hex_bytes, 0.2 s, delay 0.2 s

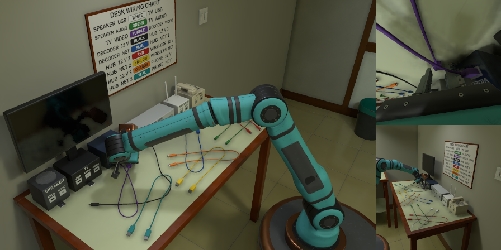R -253 891 1094, 1 80 60, -100 -1 3, 32. Base. Camera 915, 0 54 84, 100 0 0

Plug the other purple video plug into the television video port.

802803807800800800B61800800800
